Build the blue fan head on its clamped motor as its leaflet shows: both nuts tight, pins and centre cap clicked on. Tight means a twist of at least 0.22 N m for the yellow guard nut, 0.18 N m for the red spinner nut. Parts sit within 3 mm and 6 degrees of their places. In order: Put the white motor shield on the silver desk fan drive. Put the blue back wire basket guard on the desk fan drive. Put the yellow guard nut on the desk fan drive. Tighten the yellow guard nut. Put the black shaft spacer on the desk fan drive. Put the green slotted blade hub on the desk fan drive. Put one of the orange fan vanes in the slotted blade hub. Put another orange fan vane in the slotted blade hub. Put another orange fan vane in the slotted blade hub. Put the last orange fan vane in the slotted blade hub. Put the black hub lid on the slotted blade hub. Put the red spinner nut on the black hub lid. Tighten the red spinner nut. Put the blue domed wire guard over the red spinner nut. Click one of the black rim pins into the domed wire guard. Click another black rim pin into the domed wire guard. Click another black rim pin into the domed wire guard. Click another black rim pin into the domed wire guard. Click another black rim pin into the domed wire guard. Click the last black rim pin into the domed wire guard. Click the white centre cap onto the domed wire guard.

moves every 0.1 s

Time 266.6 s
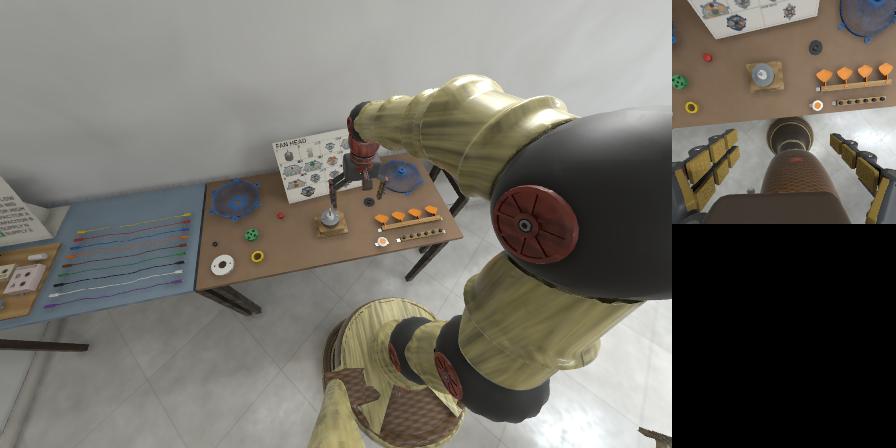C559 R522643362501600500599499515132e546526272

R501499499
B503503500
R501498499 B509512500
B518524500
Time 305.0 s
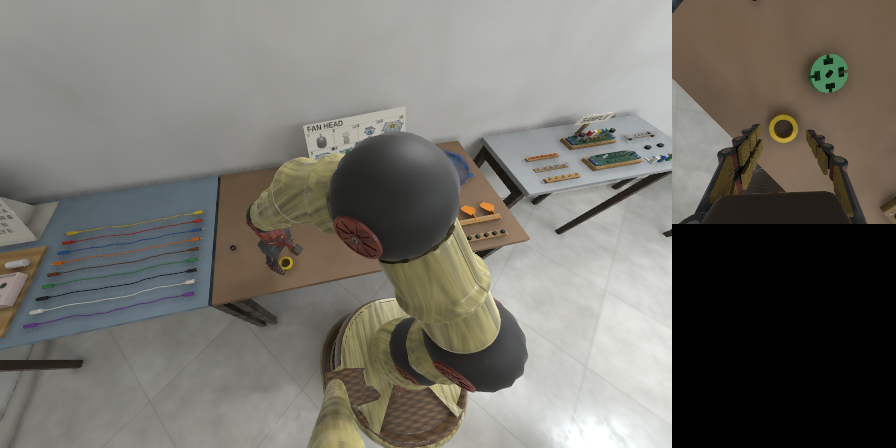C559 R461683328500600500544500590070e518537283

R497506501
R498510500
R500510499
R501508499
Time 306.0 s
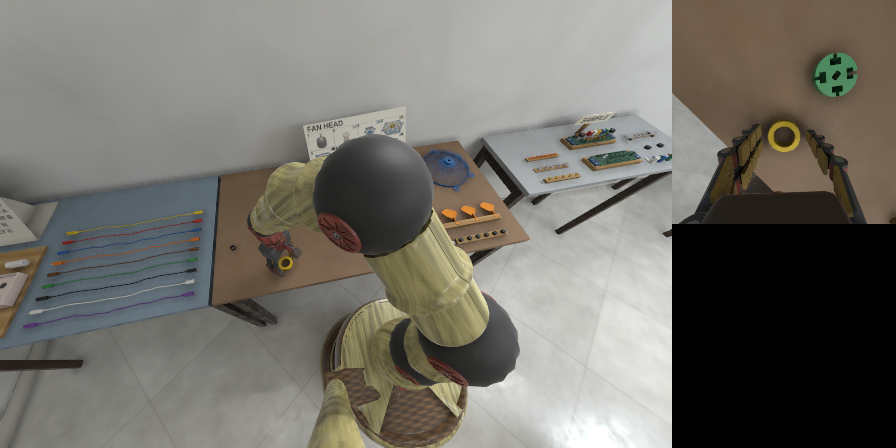C559 R460688328500600500544500590071e515540286

R501498500500500500460
R501498499500500500460
R501498499
hold
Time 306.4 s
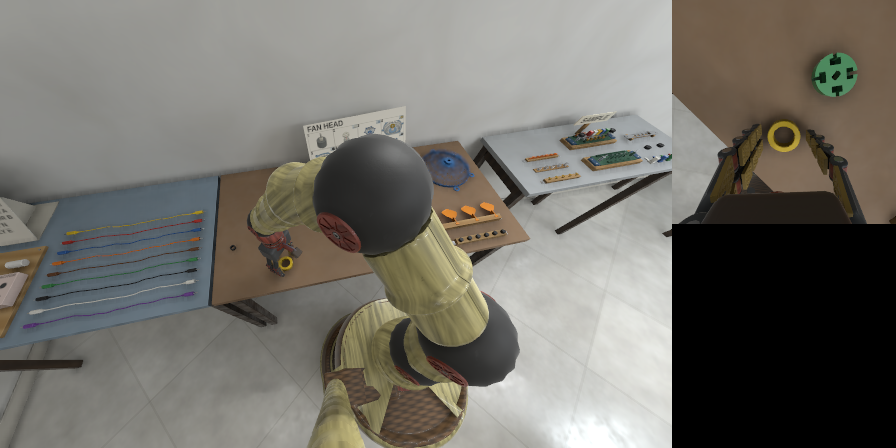C559 R460688328500600500544500590068e514540286

R501499499500500500460
R501498499500500500460
R501498499500500500460
R501498500500500500490
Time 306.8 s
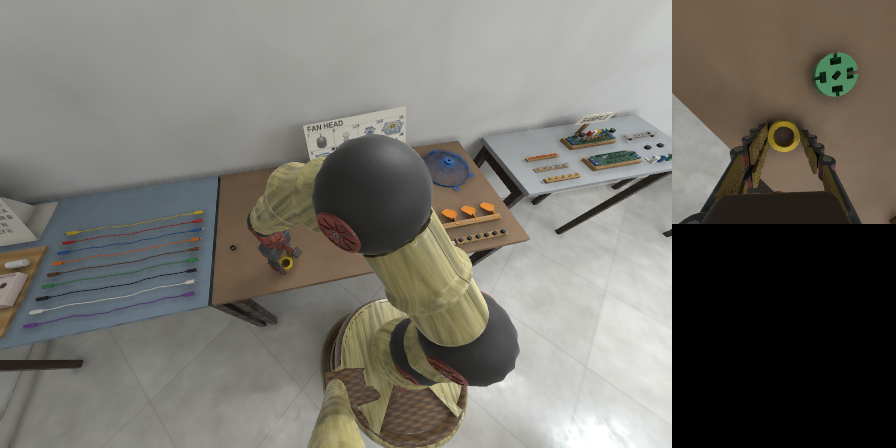C559 R460688328500600500544500590051e514540286

R501499500500500500490
R501498500500500500490
R501498499
hold
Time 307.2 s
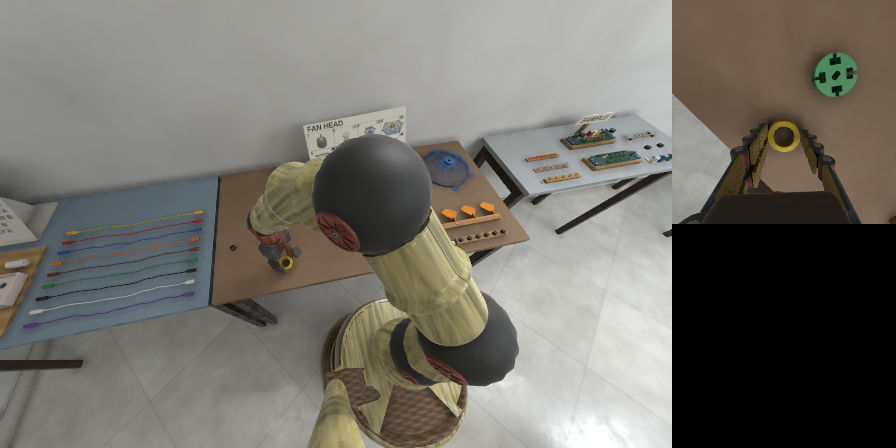C559 R460688328500600500544500590050e514540286

hold
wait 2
R501492499
R502483500500499501500
R508468503500494501500
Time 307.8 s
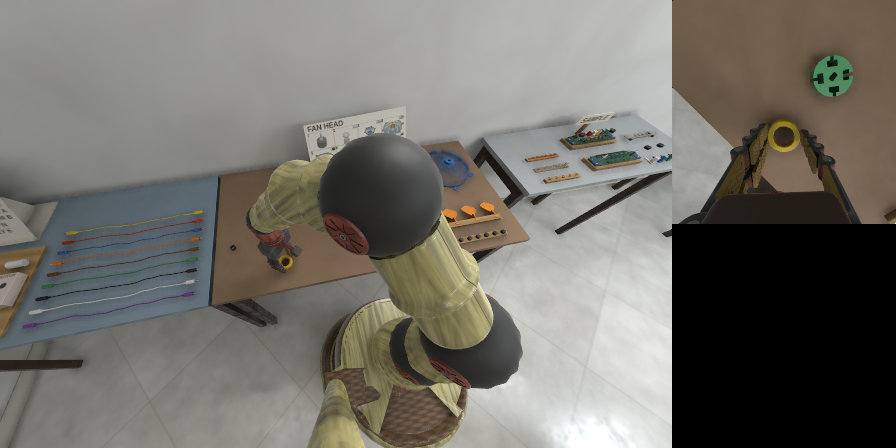C559 R460684328500600500543500590050e516539284

R517457507500487500500
R531451515500476500500
R544451522500467499500
R553455527500459499500
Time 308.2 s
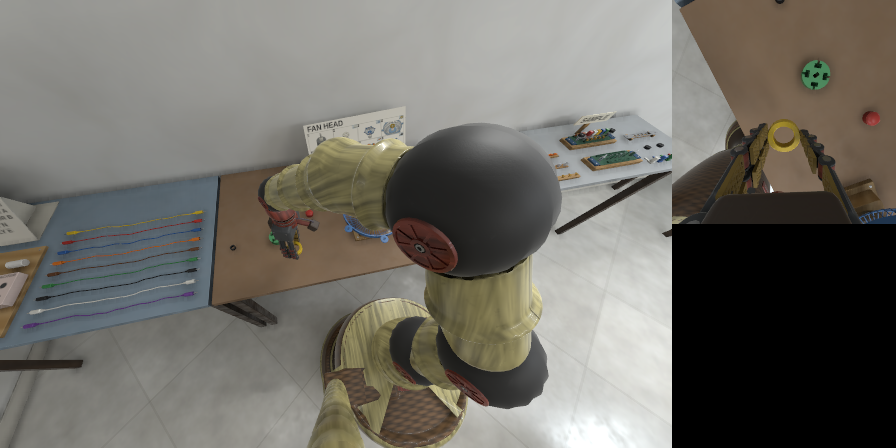C559 R473666335499600499509501600050e529532278

R557459529501455499500
R559465530501453499500
R560468530501452499500
R562471530501452498500
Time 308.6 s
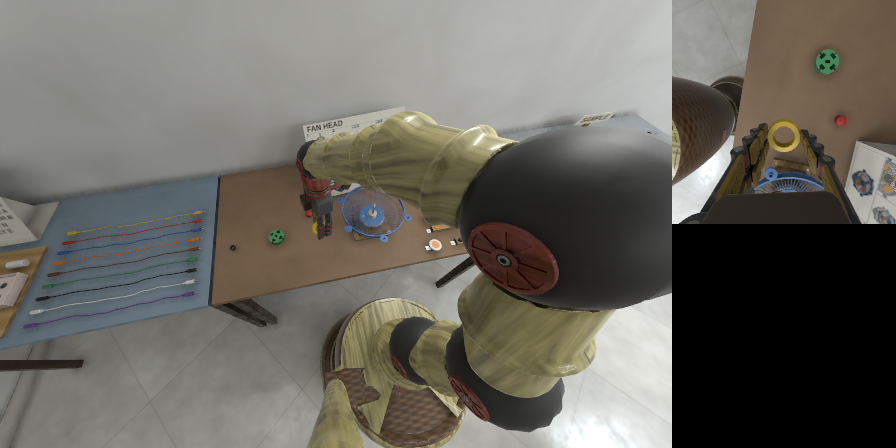C559 R496653347498600499447500585050e541528272

R563473532502452498500
R565477533502454499500
R566481533501458499500
R565487532501465498500
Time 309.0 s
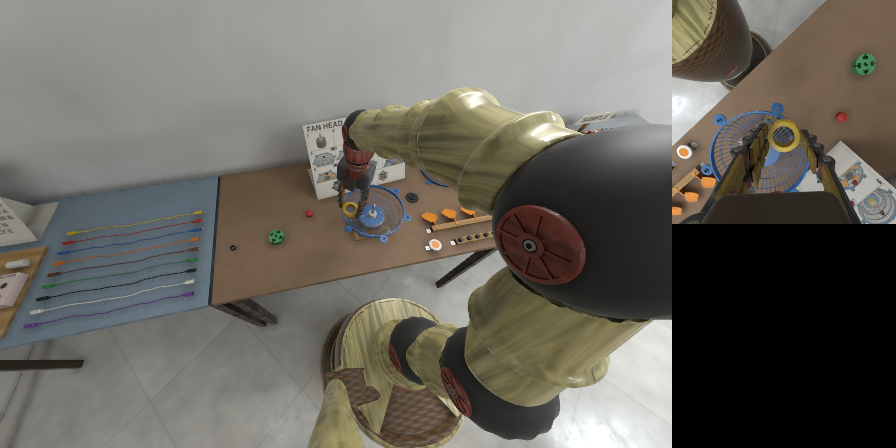C559 R521644360498600499408499539050e546527270

R561492530501472498500
R549501524501483498500
R536508517
R521514509
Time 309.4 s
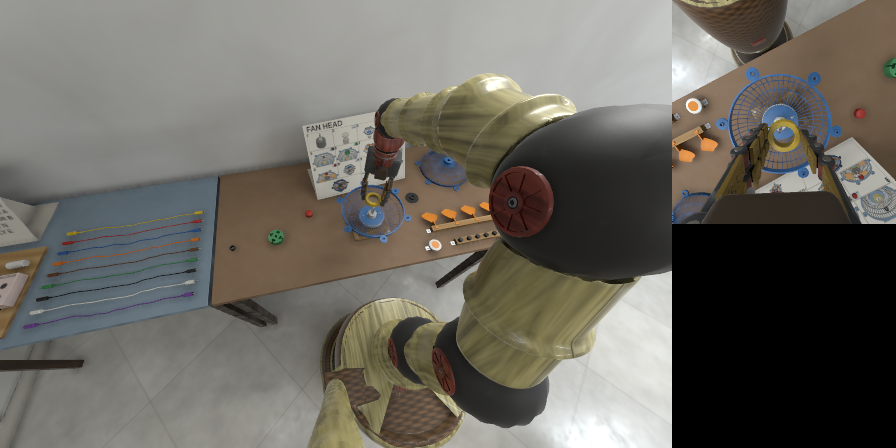C559 R538645369499600499402499520050e548528276

R510514504
R504512500
R501507499
R501503499
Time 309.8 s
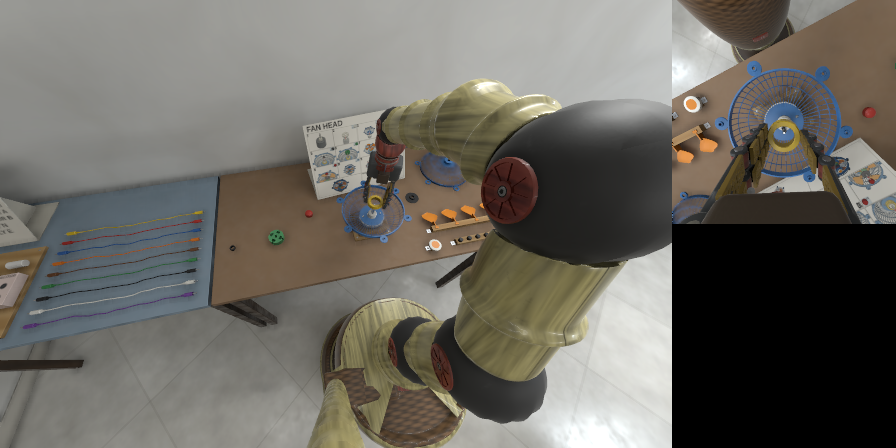C559 R540650369500600500402500520050e548529279

hold
hold
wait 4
R501502500
R501507500
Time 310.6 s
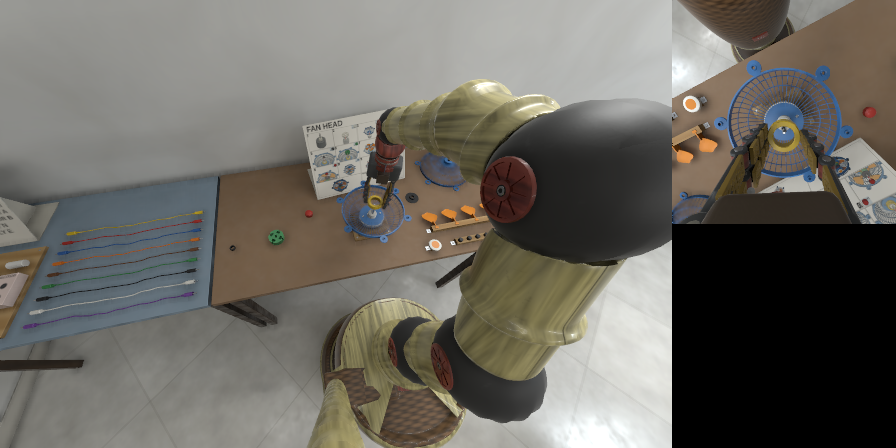C559 R540651370500600500402500520050e548529279

R502515500
R501520499
R501521499
R501518499
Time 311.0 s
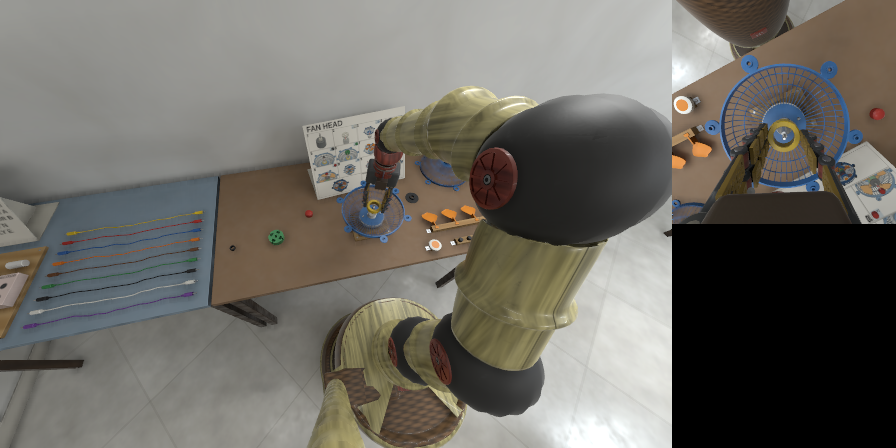C559 R540658370500600500402500520050e548530283

R501514499
R501511499
R501506499
R501503499
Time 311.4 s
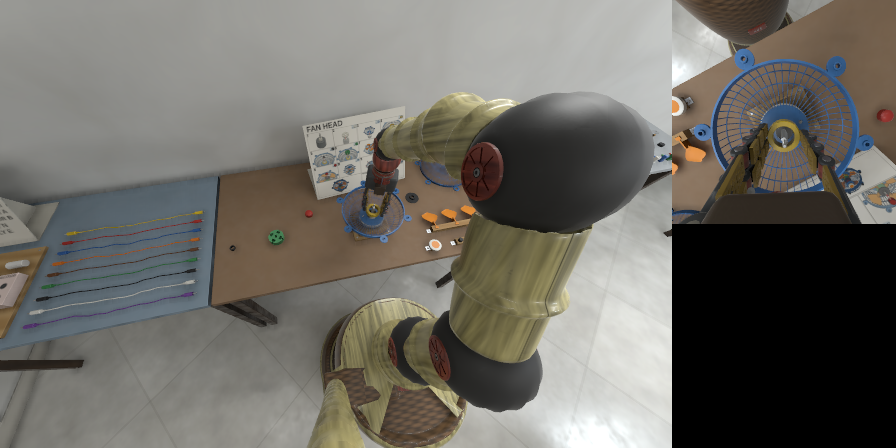C559 R540663370500600500402500520050e547532286

hold
hold
R501499499
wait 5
R500499499
R500500499
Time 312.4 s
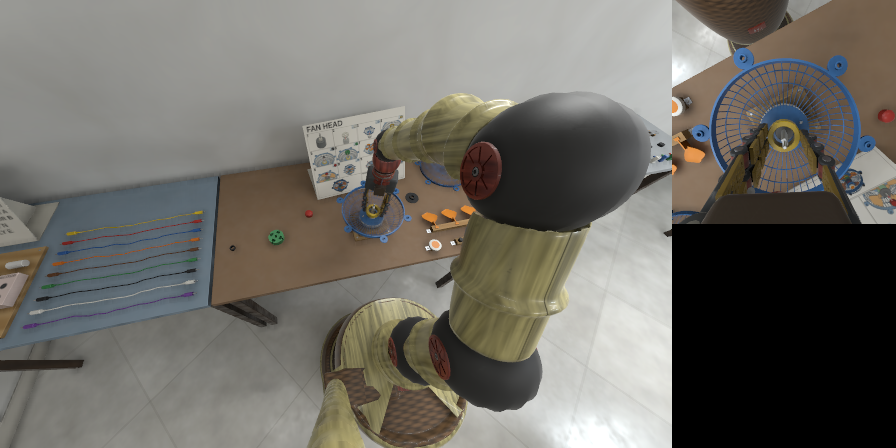C559 R540664370500600500402500520050e547532286

R500501499
R501503499
R501504499
R501505499
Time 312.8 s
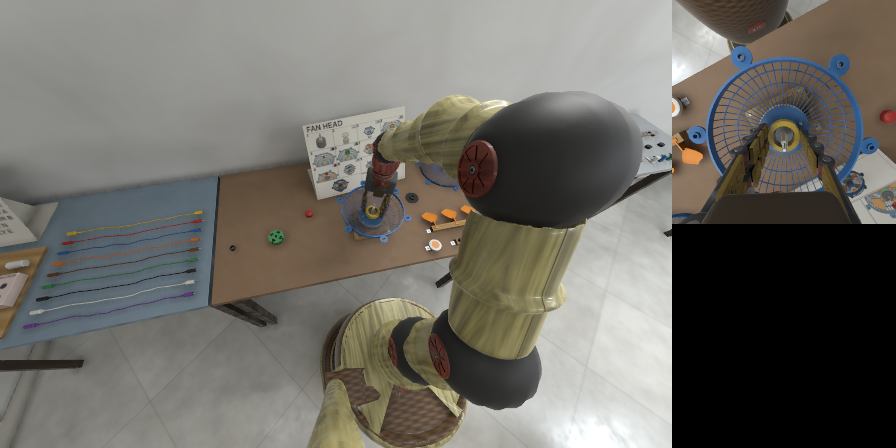C559 R540666370500600500402500520050e547532287

R501504499
R501504499
R501504499
R501505499
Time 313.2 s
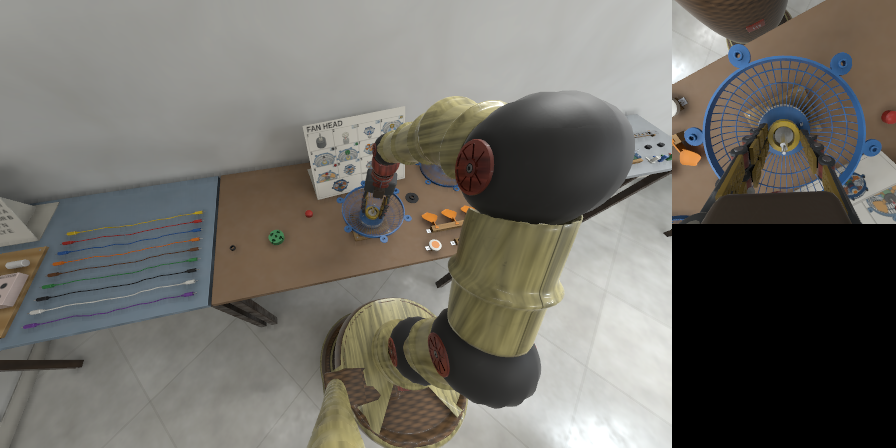C559 R539667370500600500402500520050e547533289

R501506499
R501499499
hold
hold
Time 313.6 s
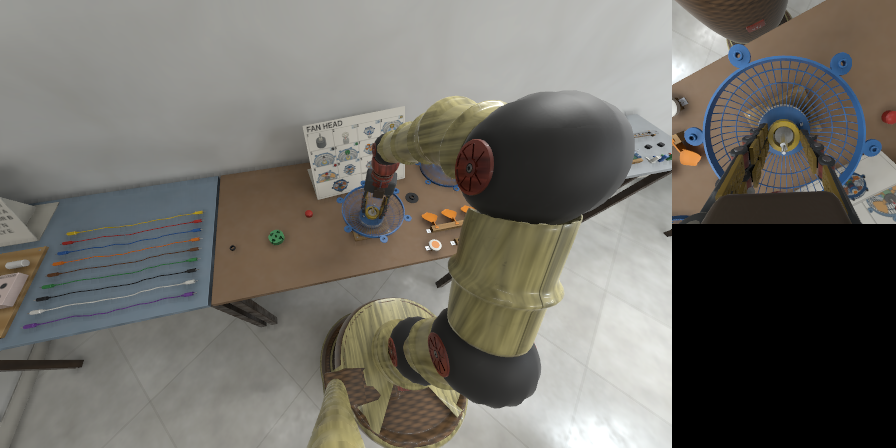C559 R539667370500600500402500520050e547533288

hold
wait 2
R501499499500521500500
R501499499500543500500
R501499499500555500500
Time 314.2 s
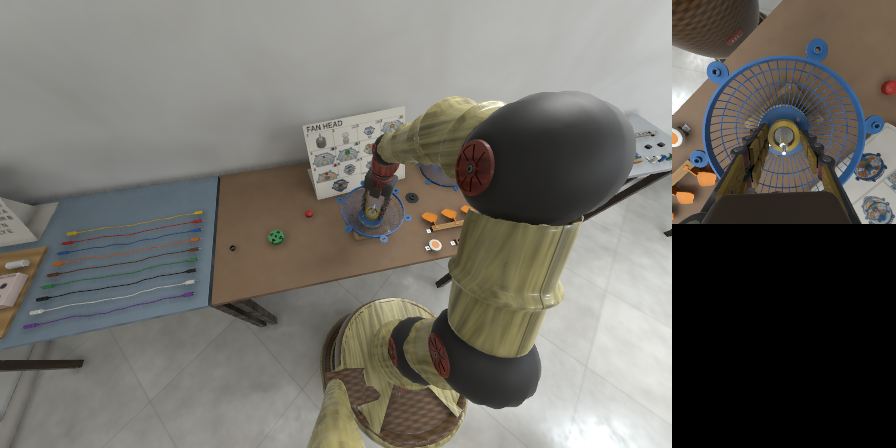C559 R540667370500600500416500554050e547532288

R501499499500556501500
R501499499500556501500
R501499499500556501500
R501499499500556500500
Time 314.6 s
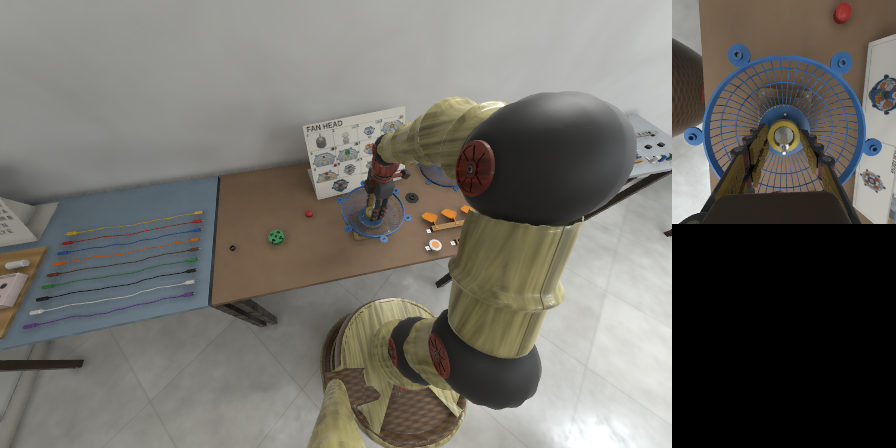C559 R540667370500600500468500595050e547532288

R501499499500556501500
R501499499500556501500
R501499499500556501500
R501499499500556500500
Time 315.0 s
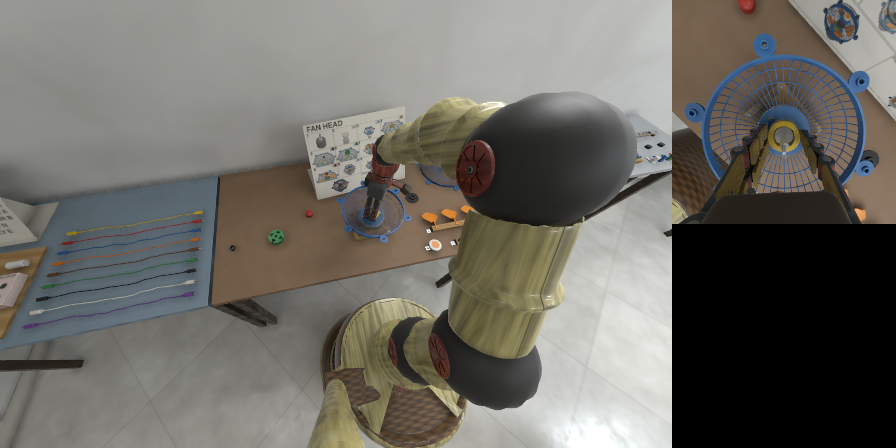C559 R540667370500600500552500585050e547532288

R501499499500556500500
R501499499500556501500
R501499499500556501500
R501499499500556501500
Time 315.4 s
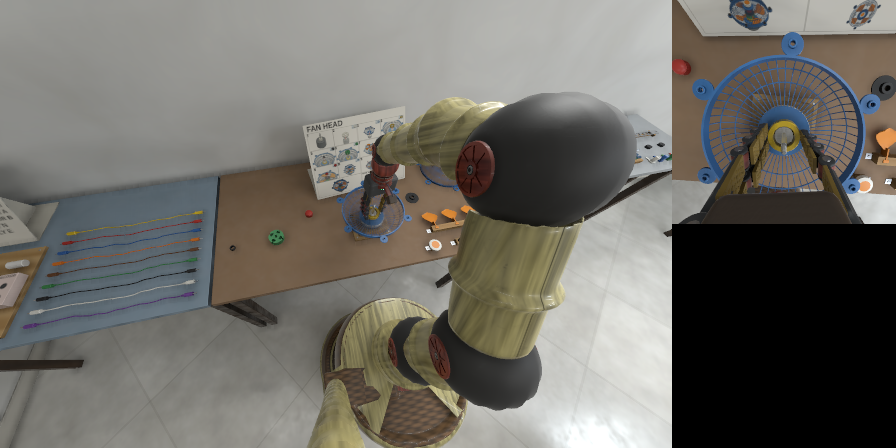C559 R540667370501600500597499524050e547532288

R501499499500556501500
R501499499500556501500
R501499500500556501500
R501499500500556501500
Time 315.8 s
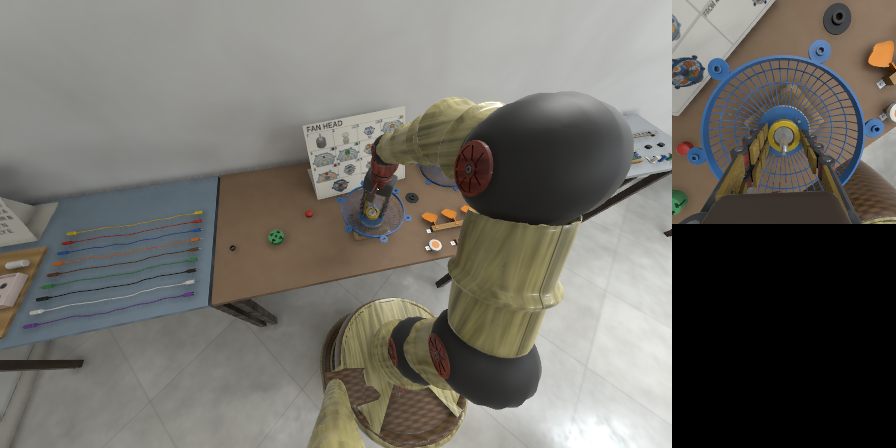C559 R540667370501600500586499449050e547533288

R501499499500556501500
R501499499500556501500
R501499499500556501500
R501499499501556501500
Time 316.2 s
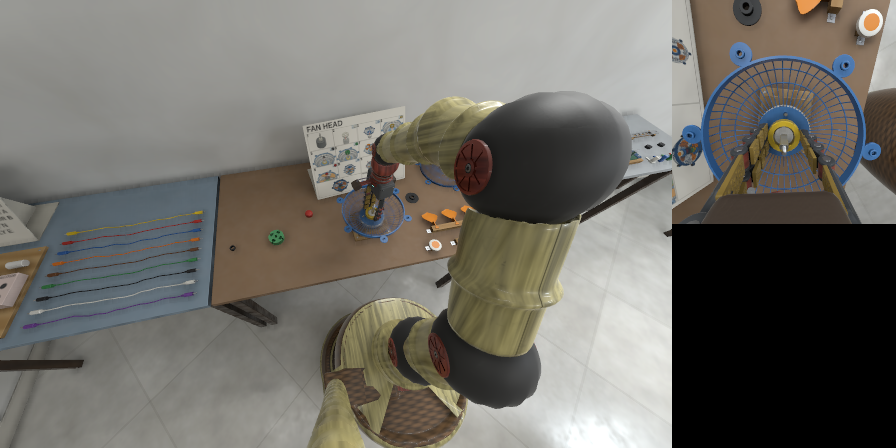C559 R539667370500600499526499403050e547533288

R501499499501556500500
R501499499500556500500
R501499499500555500500
R501499499500555500500
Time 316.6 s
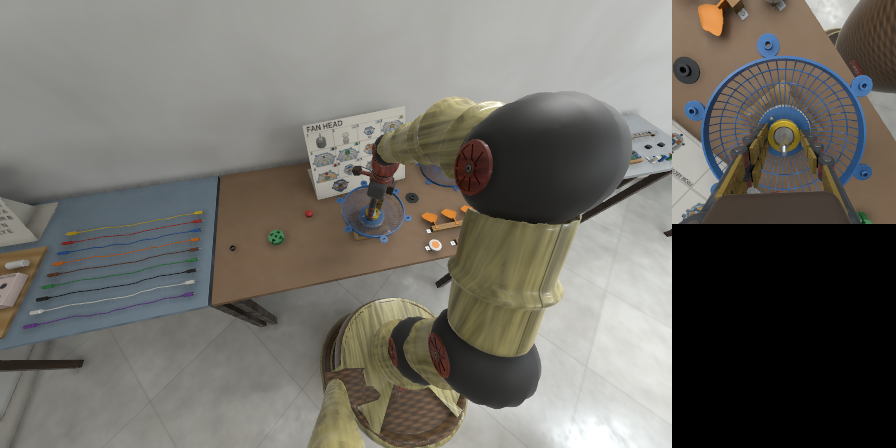C559 R539668370500600500451500413050e547533288

R501499499500552500500
R501499499500535500500
hold
hold
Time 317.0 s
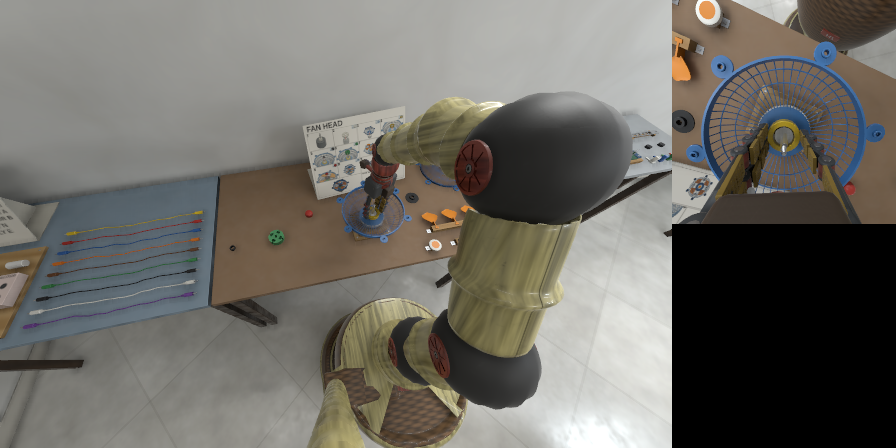C559 R539668370500600500421500439050e547533288

R501499499500500500500
hold
hold
R501499499500500500511
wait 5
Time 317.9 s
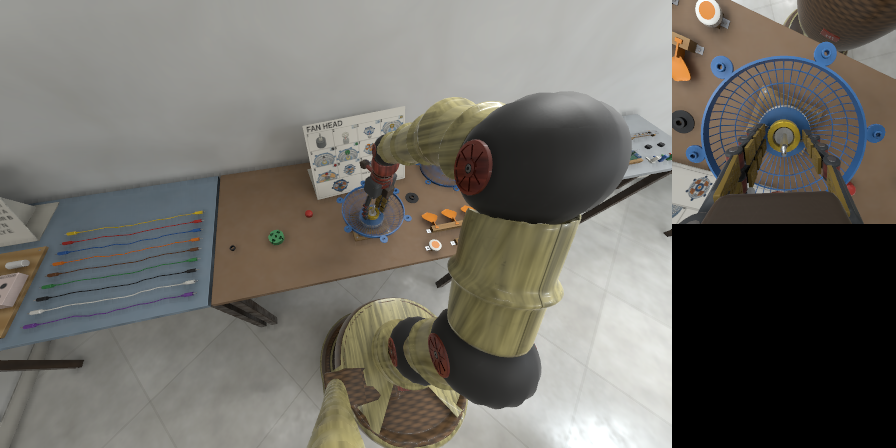C559 R539668370500600500421500439061e547533288

hold
hold
R501498499500489500500
R501498499500469500500
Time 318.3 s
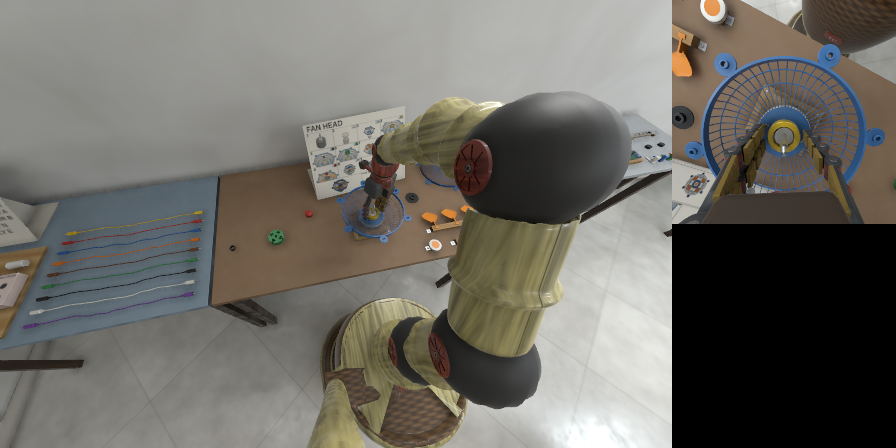C559 R540668369500600499427500432061e547533288

R501498499501453500500
R501499500501446500500
R501499499500445500500
R501499499500446500500
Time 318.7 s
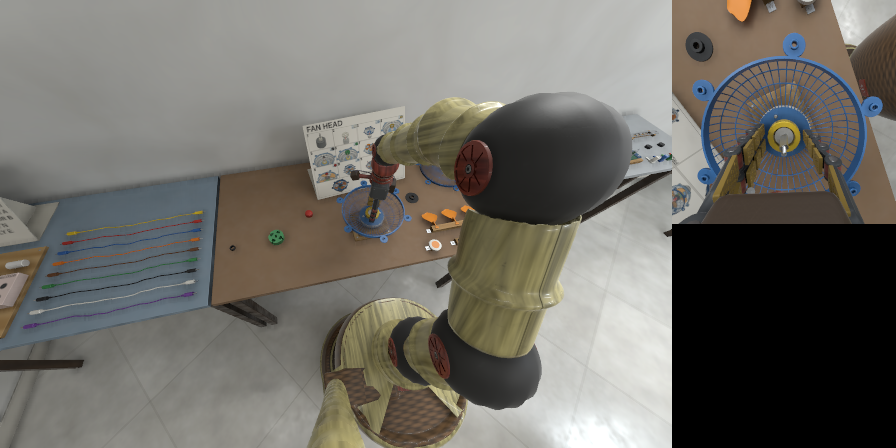C559 R540668370500600500492500400061e547533288

R501499499500446500500
R501498499500446500500
R501498499500446500500
R501498499500446500500
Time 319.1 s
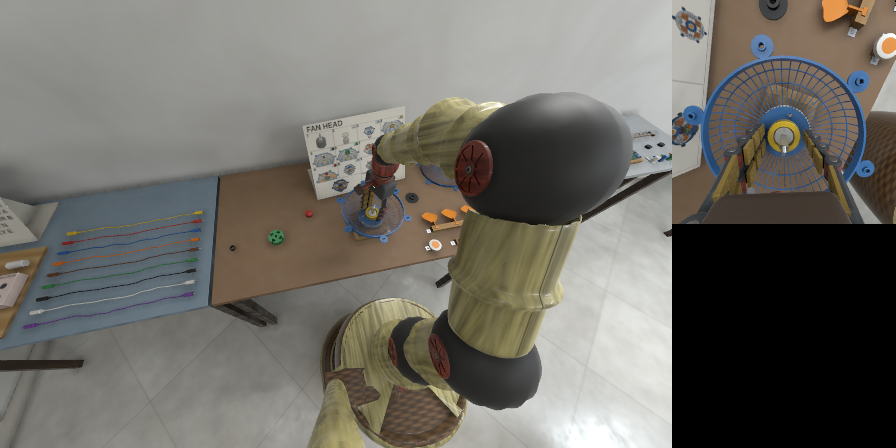C559 R540668370500600500562500421061e547533288

R501499499500446500500
R501499499500445500500
R501499500501445500500
R501499500501446500500
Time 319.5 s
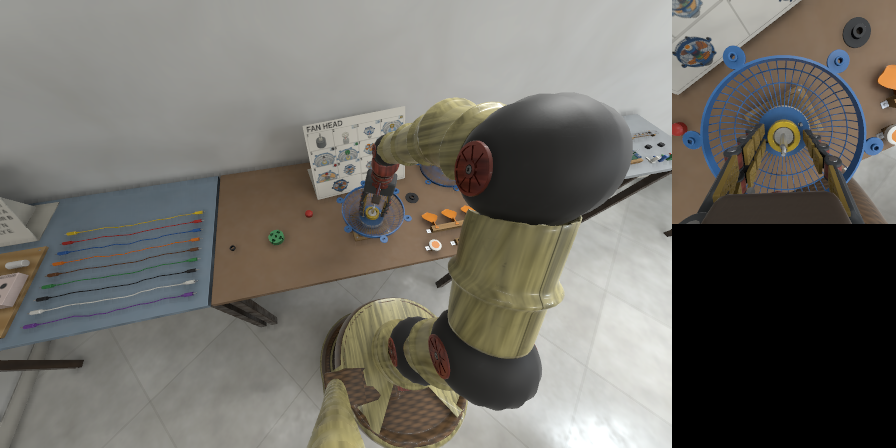C559 R540668370500600500599500486061e547533288

R501498499500446500500
R501498498500446500500
R501499499500446500500
R501499499501446500500
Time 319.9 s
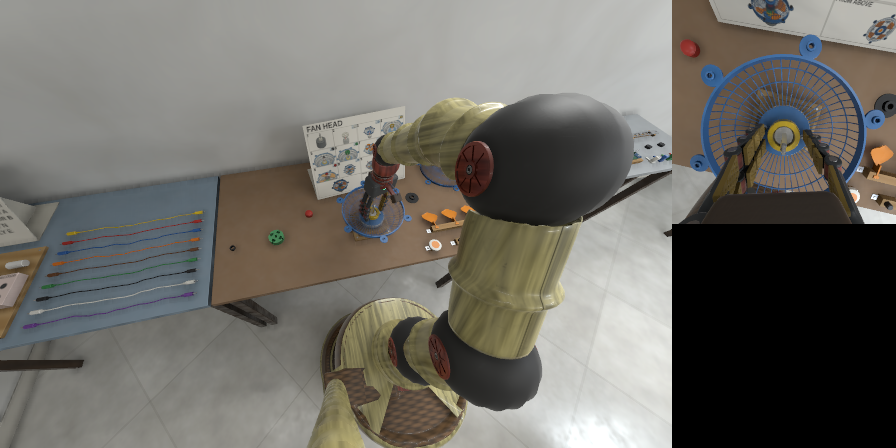C559 R540668370500600500582500557061e547533288

R500499500501446500500
R500498499501446500500
R501499499500445499500
R501499499500445499500
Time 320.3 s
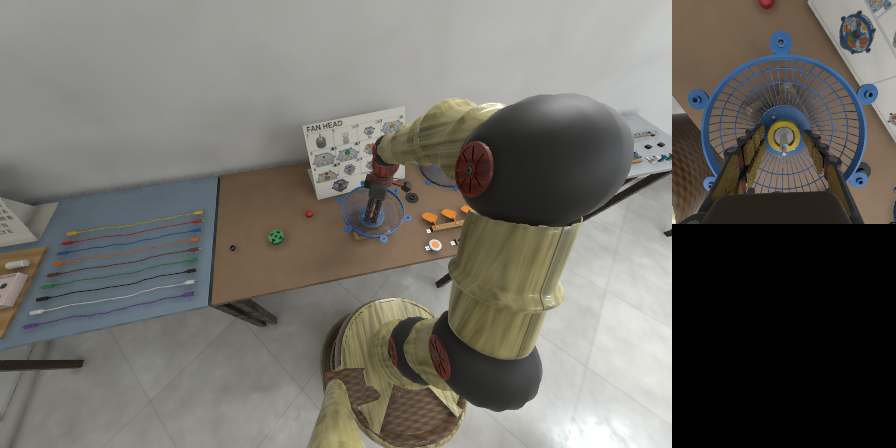C559 R540668370500600500520500598061e547533288

R501499499500446500500
R501498499500446500500
R501498499500457500500
R500498499501477500500
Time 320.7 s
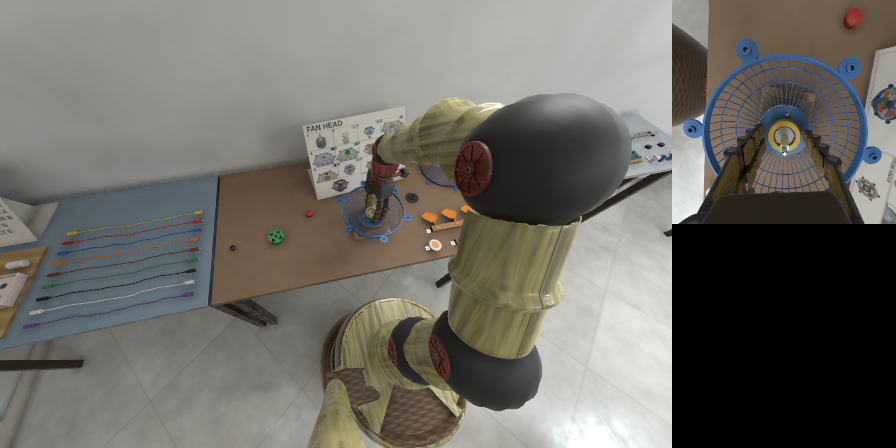C559 R540668370500600500456500590061e547533288

hold
R501499499
R501499499500500500460
R501499500500500500460
R501498500500500500460
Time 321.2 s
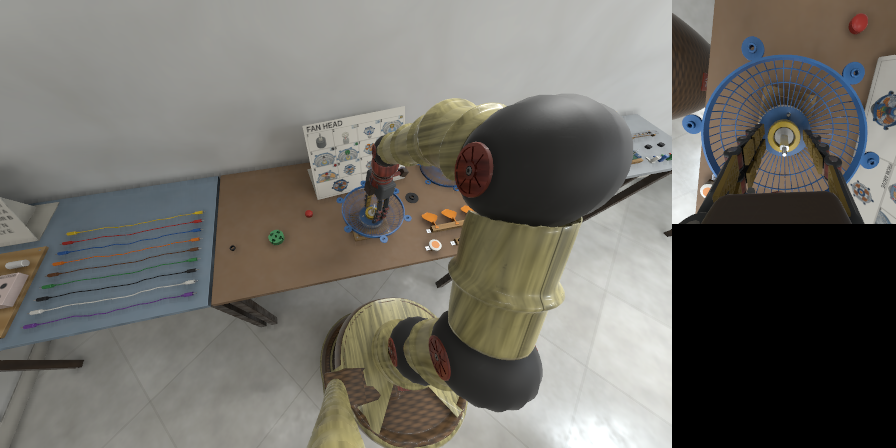C559 R539668370500600500455500589061e547533288

R501498499
hold
R501499499500500500460
R501499499500500500490
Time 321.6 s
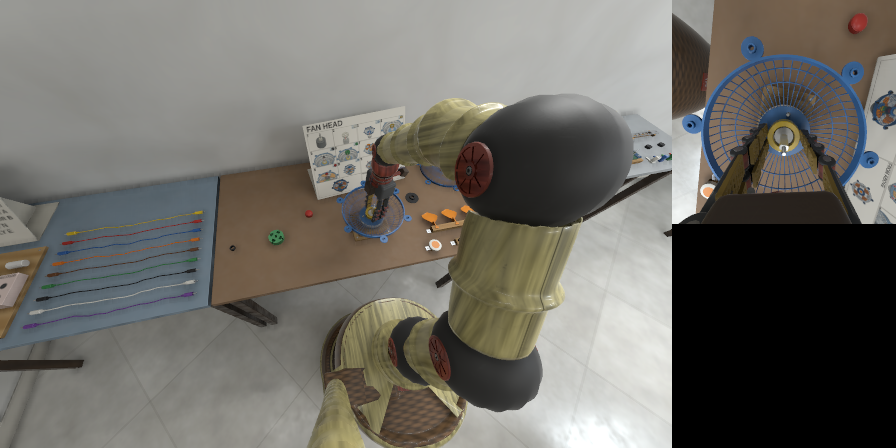C559 R540668370500600500455500589051e547533288

R501499499500500500490
R501499499500500500490
hold
R501499499500512501500
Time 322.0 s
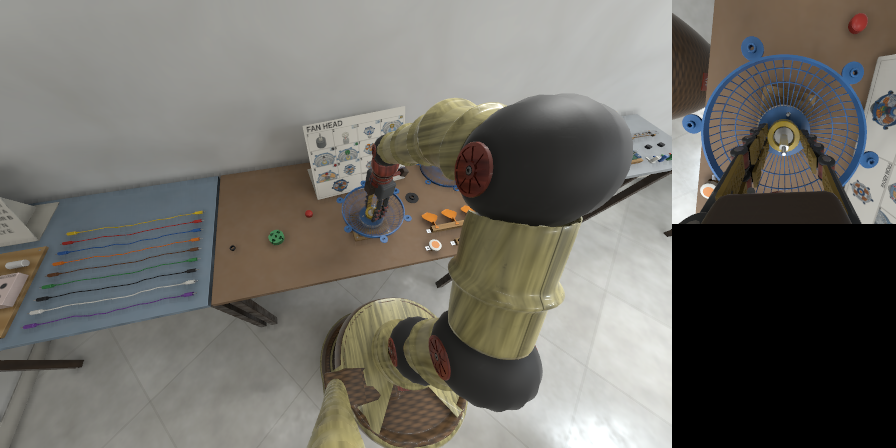C559 R540668370500600500455500589050e547533288

R501499499500532501500
R501499499500548500500
R501499499500553500500
R501499499500554501500
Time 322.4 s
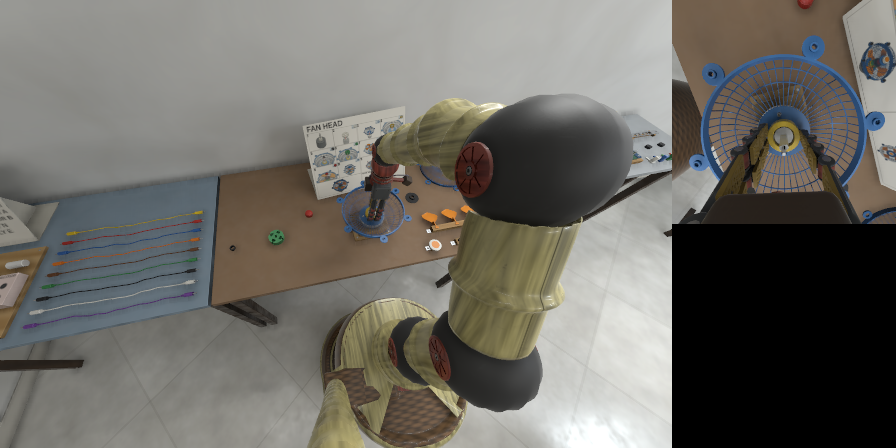C559 R540668370500600500508500600050e547533288

R501499499500554501500
R501499499500554501500
R501499499499554501500
R501499499499555501500
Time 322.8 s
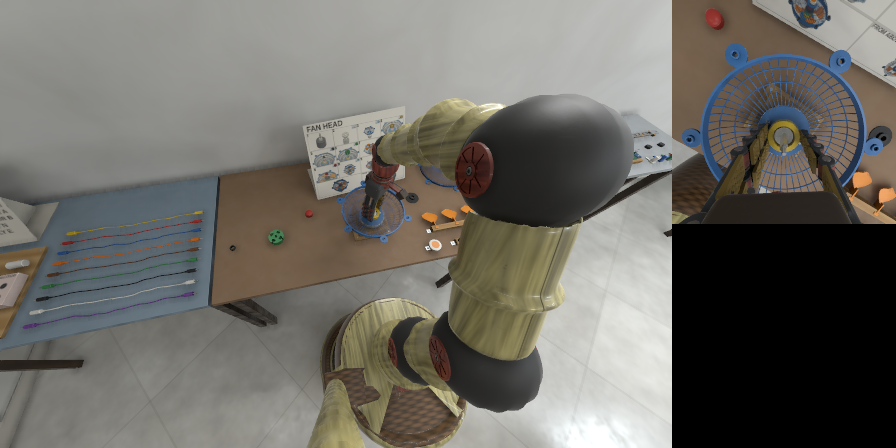C559 R540668370500600500574499567050e547533288

R501499499500555501500
R501499499500555501500
R501499499500554501500
R501499499500554501500
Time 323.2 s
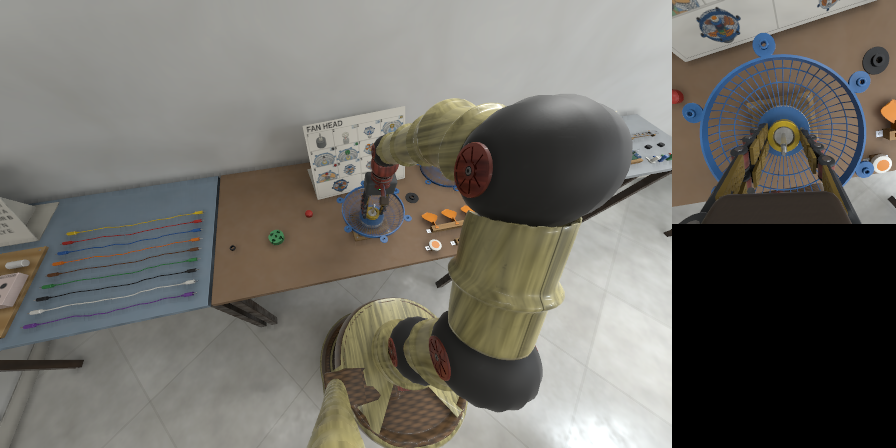C559 R540668370501600500600499498050e547533288

R501499500500554501500
R501499500500555501500
R501499500500555501500
R501499500500554501500
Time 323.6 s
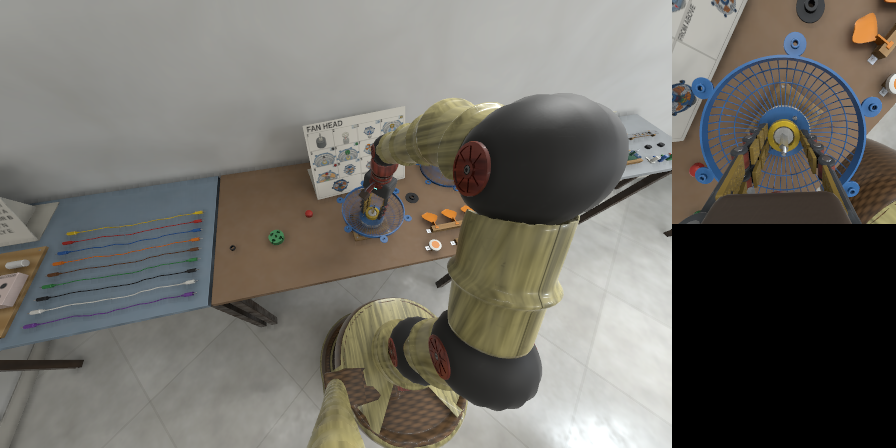C559 R540668370501600499571499430050e547533289

R501499500501554501500
R501499499501554501500
R501499499501555501500
R501499499501555500500
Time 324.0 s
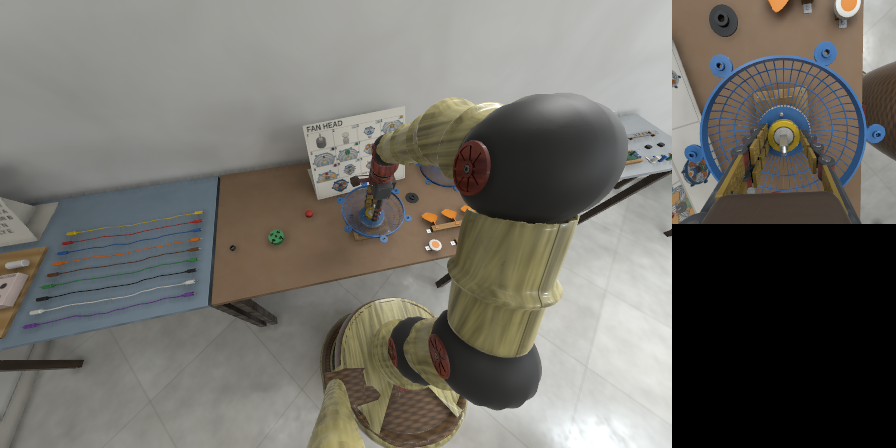C559 R539668370500600499504499400050e547533289

R501499499501554500500
R501499499501554500500
R502499499501554500500
R502499499500543500500
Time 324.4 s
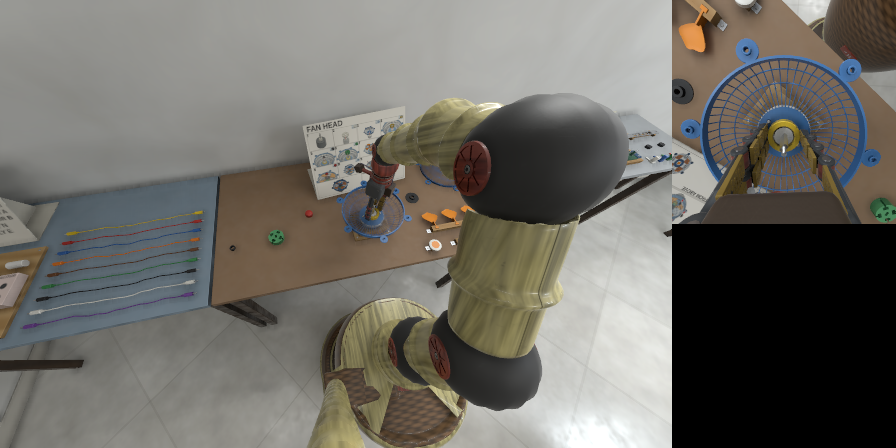C559 R539668370500600499434499424050e547533288

R501499499500523500500
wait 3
R501499499500500500511
hold
hold
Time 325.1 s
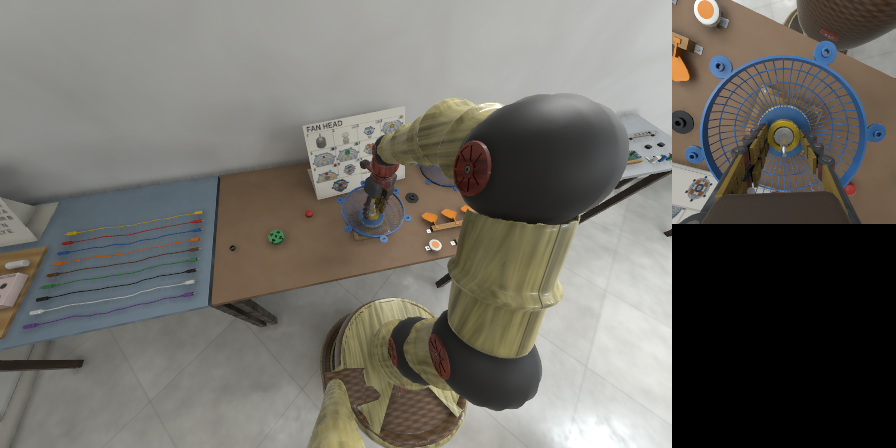C559 R539668370500600499420499439050e547533288

hold
hold
hold
hold
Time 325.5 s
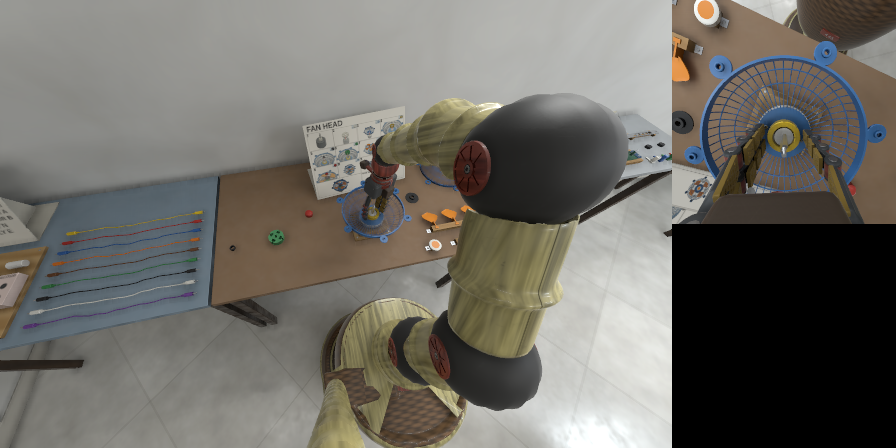C559 R539668370500600499421499439061e547533289

hold
R501498499501489500500
R501498499501469500500
R501498499500452500500
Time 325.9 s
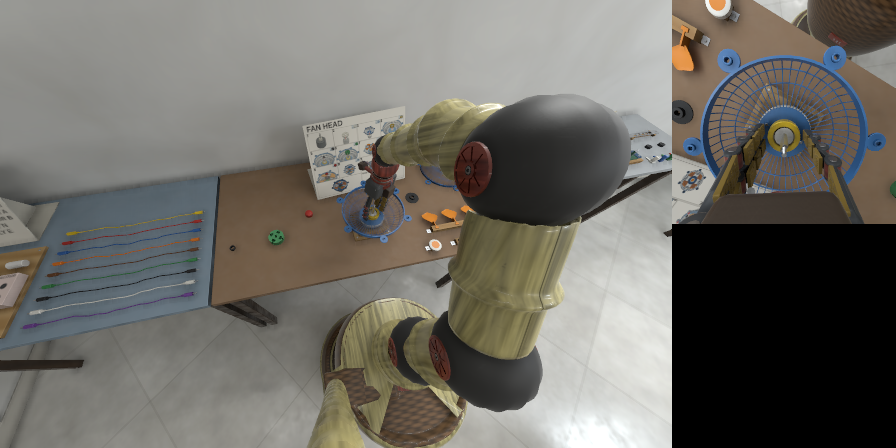C559 R539668370500600500432500426061e547533288

R501499499500446500500
R501499500500446500500
R501499499500446500500
R501498499500446500500
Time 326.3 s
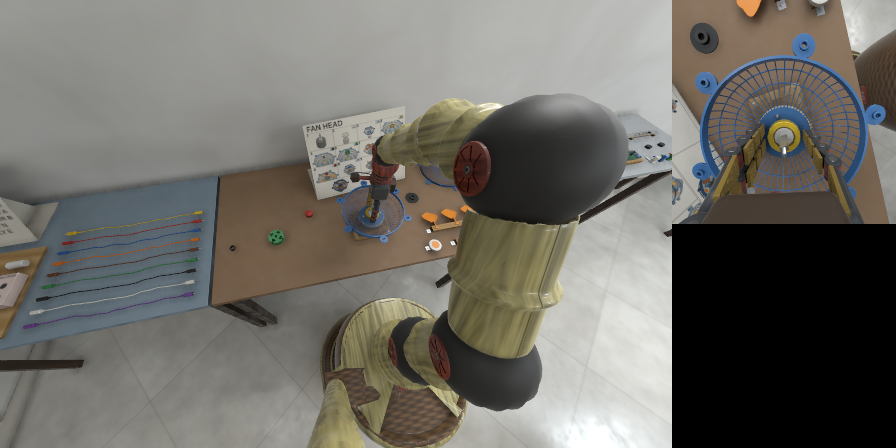C559 R540668370500600500501500400061e547533288

R501498499501445500500
R501498499501446500500
R501499499500446500500
R501499499500446500500
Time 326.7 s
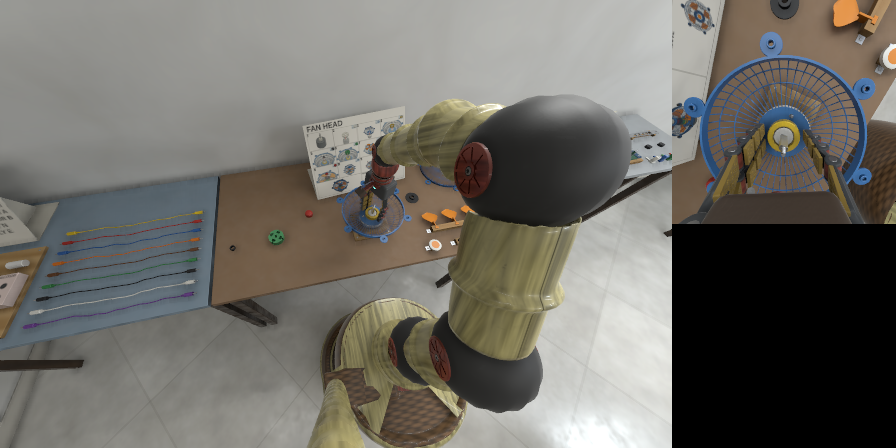C559 R540668370500600500569500428061e547533288

R501499500500445500500
R501498499500446500500
R501498499500446500500
R501498499501446500500
